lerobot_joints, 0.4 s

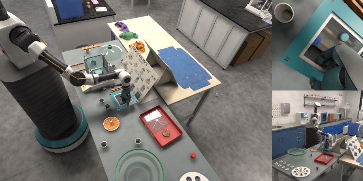R joints 20 44 57 29 -86 -91, 324 -676 61, -27 -71 -65, 22 61 -76, 18, tips 15 32 123, 24 65 125, 6 65 124, -10 40 65, -22 39 59. Torso joints 443. Base. Camera -242 -1171 1123, 51 39 -76, 66 -75 6
{"j1.pos": 20.1, "j2.pos": 44.5, "j3.pos": 56.8, "j4.pos": 28.6, "j5.pos": -85.5, "j6.pos": -90.9, "grip.pos": 18, "thumb_x.pos": 15.3, "thumb_y.pos": 32.3, "thumb_z.pos": 123.3, "index_x.pos": 23.6, "index_y.pos": 64.9, "index_z.pos": 125.0, "middle_x.pos": 6.0, "middle_y.pos": 64.8, "middle_z.pos": 124.2, "ring_x.pos": -10.3, "ring_y.pos": 40.2, "ring_z.pos": 65.5, "little_x.pos": -21.7, "little_y.pos": 39.1, "little_z.pos": 59.0, "t1.pos": 442.8, "forward.pos": 0.0, "left.pos": 0.0, "turn_left.pos": 0.0}

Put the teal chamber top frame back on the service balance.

{"j1.pos": 19.0, "j2.pos": 41.8, "j3.pos": 59.0, "j4.pos": 21.0, "j5.pos": -85.8, "j6.pos": -87.9, "grip.pos": 0, "thumb_x.pos": 20.8, "thumb_y.pos": 72.6, "thumb_z.pos": 101.6, "index_x.pos": 19.5, "index_y.pos": 38.2, "index_z.pos": 113.8, "middle_x.pos": 5.3, "middle_y.pos": 40.4, "middle_z.pos": 112.1, "ring_x.pos": -10.2, "ring_y.pos": 40.2, "ring_z.pos": 60.5, "little_x.pos": -20.2, "little_y.pos": 40.3, "little_z.pos": 55.0, "t1.pos": 442.8, "forward.pos": 0.1, "left.pos": 0.1, "turn_left.pos": 0.0}
